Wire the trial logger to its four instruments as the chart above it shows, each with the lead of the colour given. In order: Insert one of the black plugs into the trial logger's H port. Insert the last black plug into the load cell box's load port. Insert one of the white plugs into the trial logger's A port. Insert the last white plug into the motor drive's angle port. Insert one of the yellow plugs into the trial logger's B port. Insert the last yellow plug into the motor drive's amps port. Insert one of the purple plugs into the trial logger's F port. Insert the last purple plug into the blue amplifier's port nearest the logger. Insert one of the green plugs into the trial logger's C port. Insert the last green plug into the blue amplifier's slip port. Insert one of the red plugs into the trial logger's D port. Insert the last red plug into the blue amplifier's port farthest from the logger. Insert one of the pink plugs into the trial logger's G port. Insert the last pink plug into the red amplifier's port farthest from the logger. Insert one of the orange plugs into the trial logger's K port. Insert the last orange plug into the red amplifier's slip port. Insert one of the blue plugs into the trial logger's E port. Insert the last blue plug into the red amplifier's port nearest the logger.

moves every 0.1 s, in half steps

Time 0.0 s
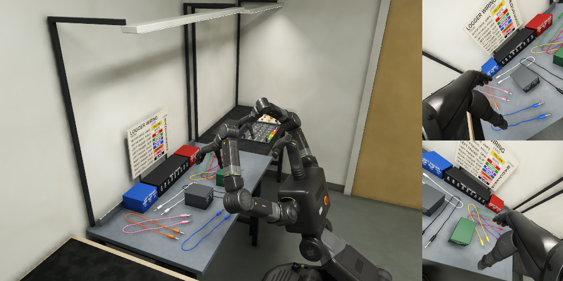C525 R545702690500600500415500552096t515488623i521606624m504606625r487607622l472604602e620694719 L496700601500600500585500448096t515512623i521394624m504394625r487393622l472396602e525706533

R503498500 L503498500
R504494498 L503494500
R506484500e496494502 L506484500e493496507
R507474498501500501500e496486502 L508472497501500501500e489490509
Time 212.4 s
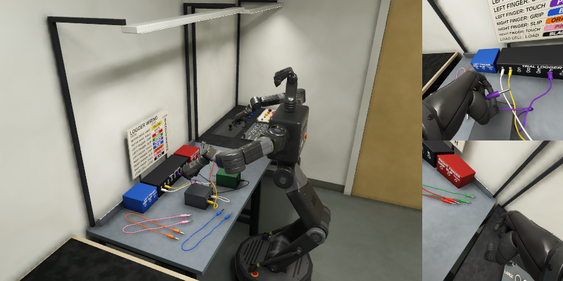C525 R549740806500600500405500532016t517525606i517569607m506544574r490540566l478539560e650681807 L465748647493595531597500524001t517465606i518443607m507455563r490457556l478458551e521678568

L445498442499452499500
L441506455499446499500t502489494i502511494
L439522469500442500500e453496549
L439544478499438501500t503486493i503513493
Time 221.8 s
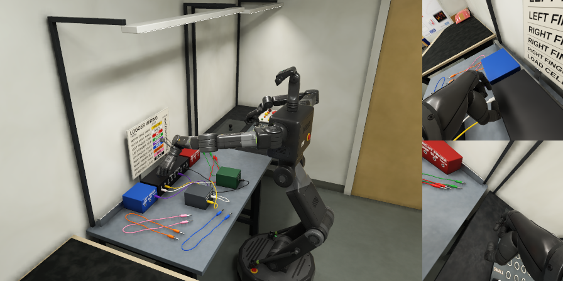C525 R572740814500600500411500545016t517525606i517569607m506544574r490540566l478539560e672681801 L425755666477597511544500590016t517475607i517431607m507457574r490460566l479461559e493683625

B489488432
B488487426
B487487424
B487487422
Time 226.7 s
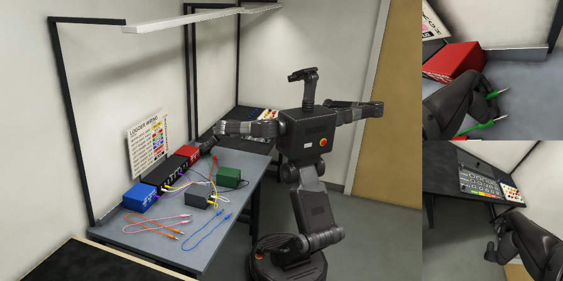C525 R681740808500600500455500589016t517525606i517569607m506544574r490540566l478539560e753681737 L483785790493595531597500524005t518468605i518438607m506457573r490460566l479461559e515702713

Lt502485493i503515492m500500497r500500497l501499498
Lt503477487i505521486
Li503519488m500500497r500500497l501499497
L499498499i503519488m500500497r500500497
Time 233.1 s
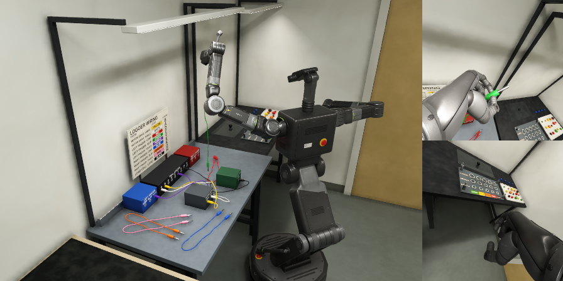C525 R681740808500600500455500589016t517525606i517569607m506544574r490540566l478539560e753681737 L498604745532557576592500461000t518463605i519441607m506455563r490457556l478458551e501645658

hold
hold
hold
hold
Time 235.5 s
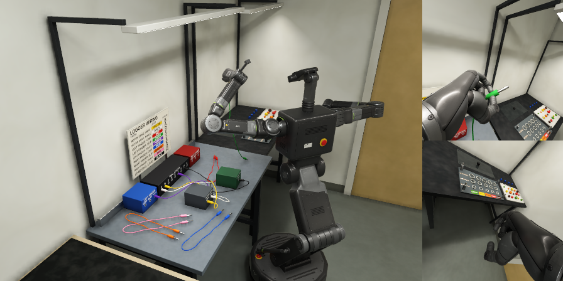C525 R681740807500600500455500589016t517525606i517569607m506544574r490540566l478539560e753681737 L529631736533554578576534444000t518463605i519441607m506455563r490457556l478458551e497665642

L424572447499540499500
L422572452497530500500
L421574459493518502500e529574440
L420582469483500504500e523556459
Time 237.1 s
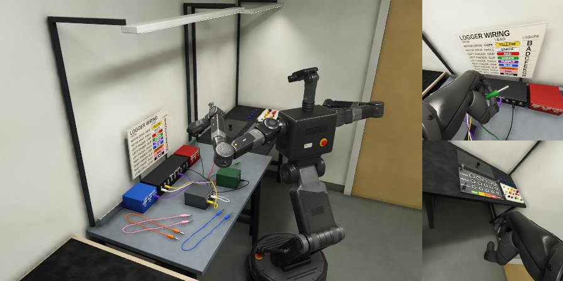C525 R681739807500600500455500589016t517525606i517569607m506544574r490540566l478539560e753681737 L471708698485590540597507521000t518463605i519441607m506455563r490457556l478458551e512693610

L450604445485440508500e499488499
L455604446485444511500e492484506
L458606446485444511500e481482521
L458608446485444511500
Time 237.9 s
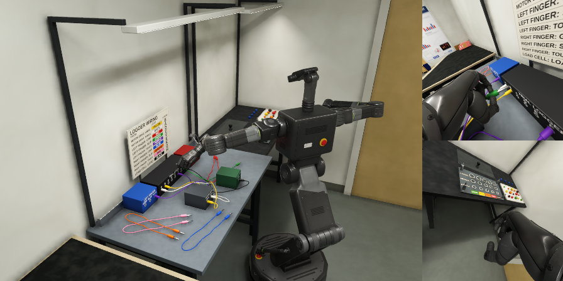C525 R681739807500600500455500589016t517525606i517569607m506544574r490540566l478539560e753680737 L452751673458591496554529579000t518463605i519441607m506455563r490457556l478458551e502685623

L471588463487462502500
L482574475490474502500e474494576
Re500502500 L489564488494484500500e482510556
L497558494
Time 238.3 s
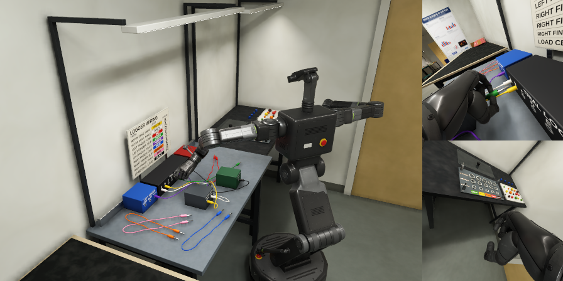C525 R681739808500600500455500589016t517525606i517569607m506544574r490540566l478539560e753681737 L448766668458589484540534585000t518463605i519441607m506455563r490457556l478458551e496683639

L500556497
L501550501
L501538501
L501528501t502478486i504522485
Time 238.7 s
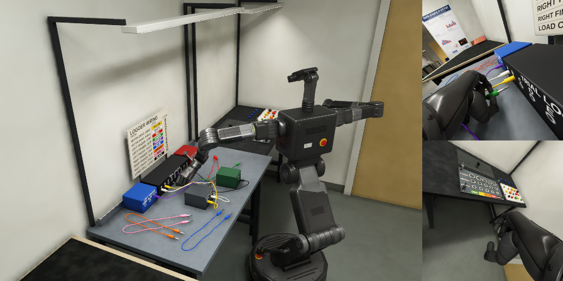C525 R681739807500600500455500589016t517525606i517569607m506544574r490540566l478539560e753681737 L448776667459589483540534585000t518463605i519441607m506455563r490457556l478458551e495687646

L501516501
L501506501
L500502500
hold
hold
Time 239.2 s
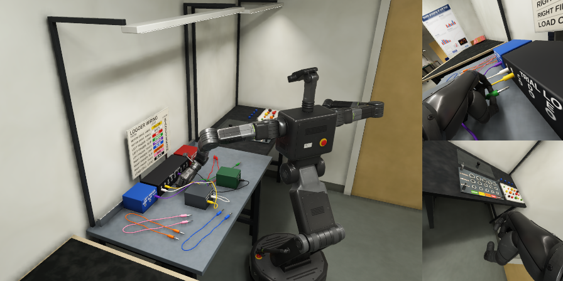C525 R681740807500600500455500589016t517525606i517569607m506544574r490540566l478539560e753681737 L448778668459590483540534585000t518463606i519441608m506455563r490457556l478458551e495687647

hold
L490496508498496496500
L481496512497494492500
L477496517495492490500
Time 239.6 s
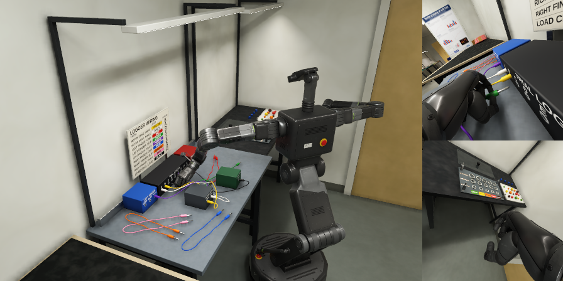C525 R681739807500600500455500589016t517525606i517569607m506544574r490540566l478539560e753681737 L446777669463591481539534586000t518463606i519441608m506455563r490457556l478458551e494688649

L478498515497492492500
L481498512497496494500
L485498508
L486498506
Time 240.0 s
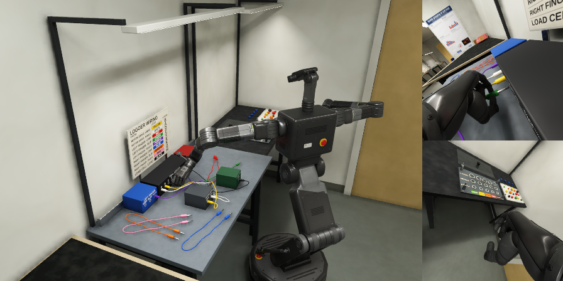C525 R681740808500600500455500589016t517525606i517569607m506544574r490540566l478539560e753681737 L442777671466592478537534586000t518463606i519441608m506455563r490457556l478458551e494689653

L488498508
L492498506
hold
hold
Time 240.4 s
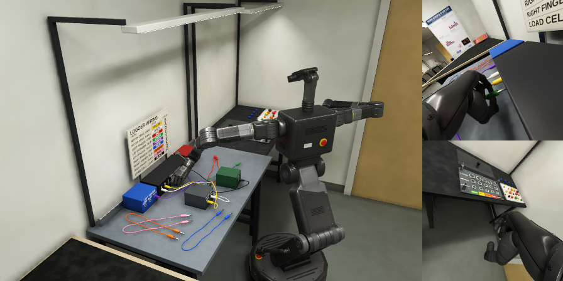C525 R681740808500600500455500589016t517525606i517569607m506544574r490540566l478539560e753681737 L441777672466592478538534586000t518463606i519441608m506455563r490457556l478458551e494689654

hold
hold
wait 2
L503498500
hold
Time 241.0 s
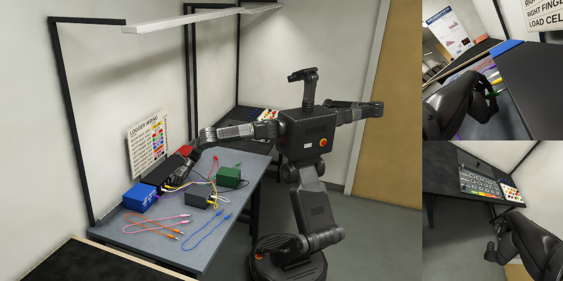C525 R681740807500600500455500589016t517525606i517569607m506544574r490540566l478539560e753681737 L441777672466592478538534586000t518463606i519441608m506455563r490457556l478458551e494689654

hold
hold
L496498502
L490498505
L485498508
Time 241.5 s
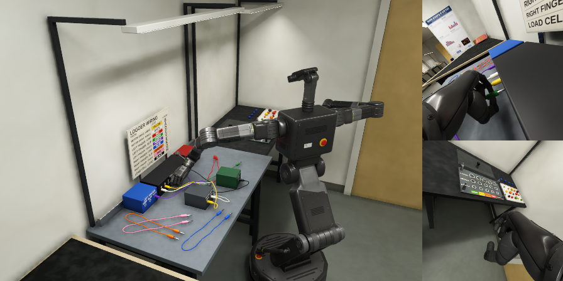C525 R681740807500600500455500589016t517525606i517569607m506544574r490540566l478539560e753681737 L440777672466592478538534586000t518463606i519441608m506455563r490457556l478458551e494689655

L482498508
L479496511
L477498514
L471498514
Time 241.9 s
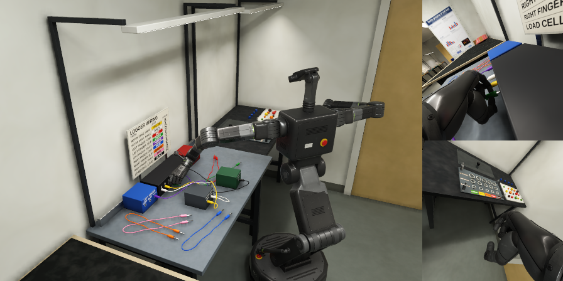C525 R681740807500600500455500589016t517525606i517569607m506544574r490540566l478539560e753681737 L438777673466592478537535586000t514463605i519441608m506455563r490457556l478458551e494690657

L467498516
L466498517
L464498516
L470498513
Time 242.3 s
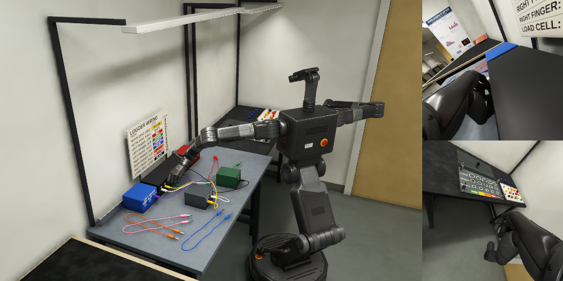C525 R681740807500600500455500589016t517525606i517569607m506544574r490540566l478539560e753681738 L435777675466591478537535586000t511463605i519442608m506455563r490457556l478458551e494691660

hold
hold
hold
L479500511
L477502514
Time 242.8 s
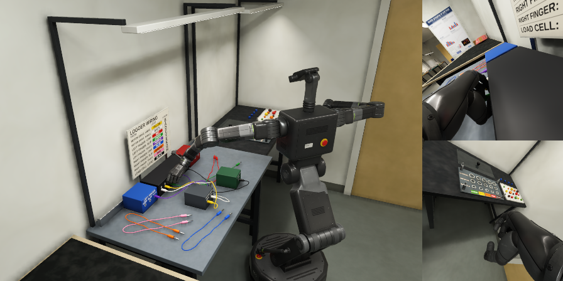C525 R681740807500600500455500589016t517525606i517569607m506544574r490540566l478539560e753681738 L433777675466591478537534586000t511462605i519444607m506455563r490457556l478458551e494692661

hold
L486500509
hold
hold
hold
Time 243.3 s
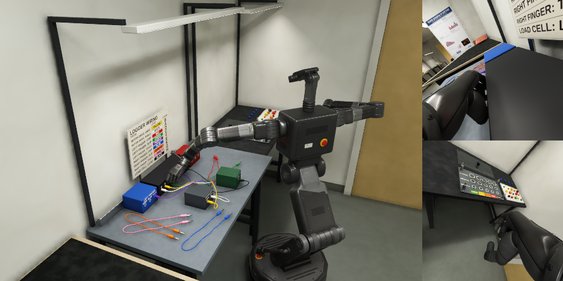C525 R681740807500600500455500589016t517525606i517569607m506544574r490540566l478539560e753681737 L433777676466591478537535586000t512462605i519445606m506455563r490457556l478458551e494692661

L494500503
L503500500
L504500498
hold
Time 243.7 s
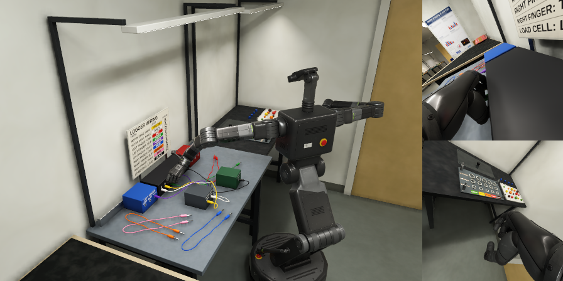C525 R681740808500600500455500589016t517525606i517569607m506544574r490540566l478539560e753681737 L433777676466591478537534586000t513462605i519445607m506455563r490457556l478458551e494691660

L501500501
hold
hold
Lt504489494i502511494
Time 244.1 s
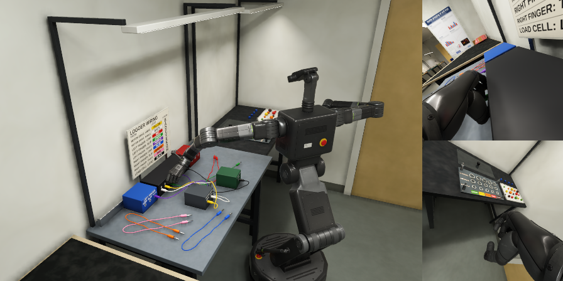C525 R681740807500600500455500589016t517525606i517569607m506544574r490540566l478539560e753681737 L433777675466592478537534586000t513462605i519445607m506455563r490457556l478458551e494691660

L501500501t499500500i500501500
Lt500501500i501499500
Lt500502500i500499500
Lt501502500i500498500
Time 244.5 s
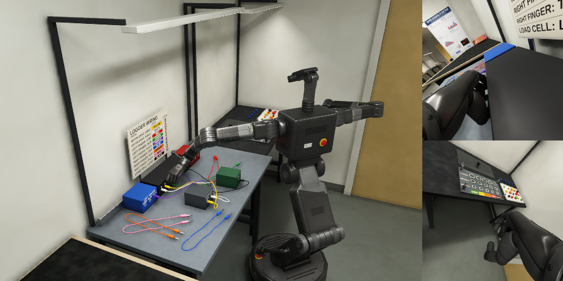C525 R681740808500600500455500589016t517525606i517569607m506544574r490540566l478539560e753681737 L434777676466592478538534586000t513464605i519443607m506455563r490457556l478458551e494691660

Lt500503500i499498500
Lt502508502i499492500m500501504r500502504l501502502
Lt503506502i499491501m500500506l500501503
Lt503504501i498491501m500500506r500502507l501502505
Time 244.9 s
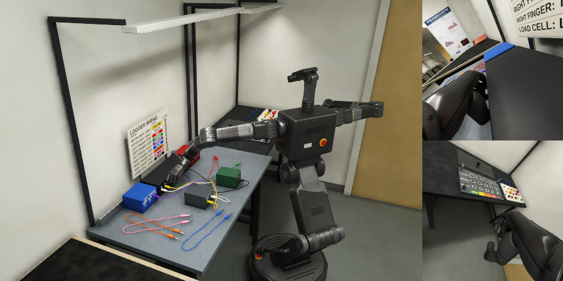C525 R681740808500600500455500589016t517525606i517569607m506544574r490540566l478539560e753681737 L434777676466592478538534586009t514471607i518436607m506456566r490459558l478459553e494691660

Lt502501500i499497501m500500506l500501503
Lt502500499i500501500m500501505r500500503
Lm500501504r500500502l500500502
Lt501500500r500500502
Li500501500r500500502
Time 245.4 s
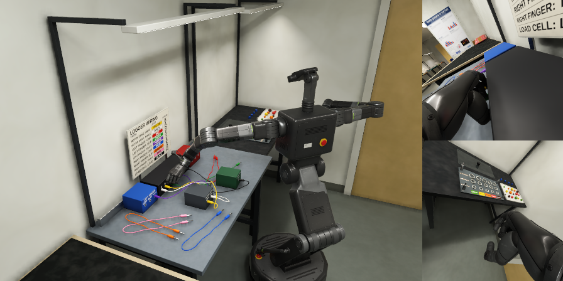C525 R681740808500600500455500589016t517525606i517569607m506544574r490540566l478539560e753681737 L434777675466592478538534586011t517471606i518434608m506457574r490459564l478460557e494691660

Lr500500502l500500502
Ll501501502
Lt500498499i500503499
Lt500499500i500501500
L506494497503500500500t500497499i500503499
L512490495507500498500t500500501i500500501
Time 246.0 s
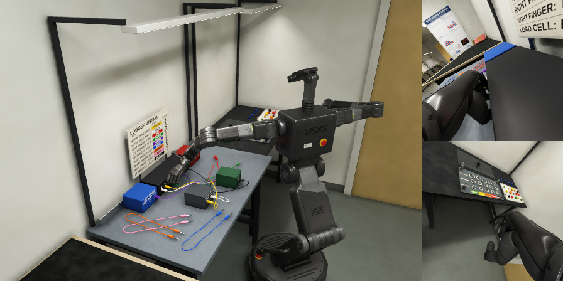C525 R681740808500600500455500589016t517525606i517569607m506544574r490540566l478539560e753681737 L434777675466592480538533587007t517469606i518437607m506457574r490459566l479461559e494691659

L517490491512500495500
L519494490515500492500i500499500
L518498489519500490500t500501500
L519500490519502490500
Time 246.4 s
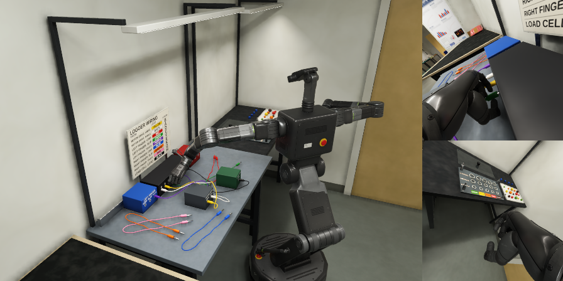C525 R681740807500600500455500589016t517525606i517569607m506544574r490540566l478539560e753681737 L438776674471595490539521590009t517470607i518436608m506457574r490459566l479461559e494688651

L519498488519502490500
L521498489519502490500
L519498490521500492500
L519498490521500492500
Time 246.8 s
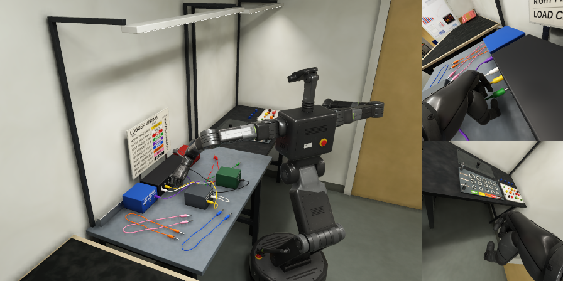C525 R681739807500600500455500589016t517525606i517569607m506544574r490540566l478539560e753681737 L442776672477597504541506591009t517470607i518436607m506457574r490459566l479461559e496685641

L518498489519500490500
L518498489518502492500
L512498495511502494500
hold
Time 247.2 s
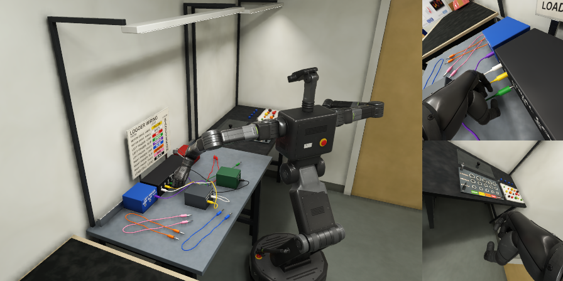C525 R681739807500600500455500589016t517525606i517569607m506544574r490540566l478539560e753681737 L445776671482597514542494591009t517470607i518436607m506457574r490459566l479461559e498683633

L501500501
Lt500497500i500502501
Lt500495500i500504501
Li500505500
